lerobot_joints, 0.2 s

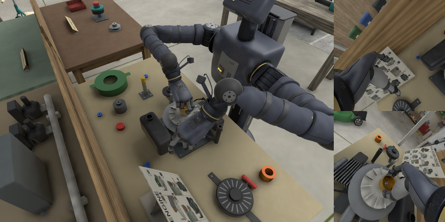R joints 97 24 -84 109 105 -60 -9, 394 67 950, 0 -1 -100, -8 100 -1, 45, tips 14 17 124, 24 77 125, 6 77 125, -10 40 62, -21 39 56. L joints 132 64 -105 108 89 -78 42, 521 300 1073, 0 0 -100, -100 3 0, 96, tips 15 12 123, 23 -106 124, 6 -106 125, -10 -40 66, -21 -39 60. Torso joints 569. Base. Camera 712 588 1639, -26 -59 -76, -89 45 -4
{"right_j1.pos": 96.8, "right_j2.pos": 23.8, "right_j3.pos": -83.8, "right_j4.pos": 109.3, "right_j5.pos": 104.5, "right_j6.pos": -60.1, "right_j7.pos": -9.5, "right_grip.pos": 47, "right_thumb_x.pos": 14.1, "right_thumb_y.pos": 17.3, "right_thumb_z.pos": 124.2, "right_index_x.pos": 24.1, "right_index_y.pos": 77.0, "right_index_z.pos": 125.3, "right_middle_x.pos": 6.4, "right_middle_y.pos": 77.2, "right_middle_z.pos": 124.8, "right_ring_x.pos": -9.7, "right_ring_y.pos": 40.0, "right_ring_z.pos": 62.3, "right_little_x.pos": -20.9, "right_little_y.pos": 39.3, "right_little_z.pos": 56.2, "left_j1.pos": 131.9, "left_j2.pos": 64.2, "left_j3.pos": -105.0, "left_j4.pos": 107.9, "left_j5.pos": 89.5, "left_j6.pos": -78.3, "left_j7.pos": 41.9, "left_grip.pos": 100, "left_thumb_x.pos": 15.1, "left_thumb_y.pos": 12.3, "left_thumb_z.pos": 123.0, "left_index_x.pos": 23.2, "left_index_y.pos": -105.6, "left_index_z.pos": 124.3, "left_middle_x.pos": 5.9, "left_middle_y.pos": -106.2, "left_middle_z.pos": 125.3, "left_ring_x.pos": -10.2, "left_ring_y.pos": -39.8, "left_ring_z.pos": 66.2, "left_little_x.pos": -21.1, "left_little_y.pos": -39.1, "left_little_z.pos": 59.9, "t1.pos": 569.2, "forward.pos": 0.0, "left.pos": 0.0, "turn_left.pos": 0.0}

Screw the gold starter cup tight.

{"right_j1.pos": 103.4, "right_j2.pos": 25.1, "right_j3.pos": -89.7, "right_j4.pos": 117.1, "right_j5.pos": 89.8, "right_j6.pos": -55.0, "right_j7.pos": 23.0, "right_grip.pos": 31, "right_thumb_x.pos": 16.7, "right_thumb_y.pos": 37.7, "right_thumb_z.pos": 120.3, "right_index_x.pos": 22.3, "right_index_y.pos": 66.2, "right_index_z.pos": 124.2, "right_middle_x.pos": 6.4, "right_middle_y.pos": 67.9, "right_middle_z.pos": 123.0, "right_ring_x.pos": -9.7, "right_ring_y.pos": 40.0, "right_ring_z.pos": 59.3, "right_little_x.pos": -20.4, "right_little_y.pos": 39.9, "right_little_z.pos": 54.1, "left_j1.pos": 131.8, "left_j2.pos": 64.2, "left_j3.pos": -105.1, "left_j4.pos": 107.7, "left_j5.pos": 89.5, "left_j6.pos": -78.3, "left_j7.pos": 41.8, "left_grip.pos": 100, "left_thumb_x.pos": 15.1, "left_thumb_y.pos": 12.0, "left_thumb_z.pos": 123.1, "left_index_x.pos": 22.6, "left_index_y.pos": -105.7, "left_index_z.pos": 124.2, "left_middle_x.pos": 5.5, "left_middle_y.pos": -106.2, "left_middle_z.pos": 125.3, "left_ring_x.pos": -10.2, "left_ring_y.pos": -39.9, "left_ring_z.pos": 65.6, "left_little_x.pos": -20.7, "left_little_y.pos": -39.1, "left_little_z.pos": 59.7, "t1.pos": 569.4, "forward.pos": 0.0, "left.pos": 0.0, "turn_left.pos": 0.0}
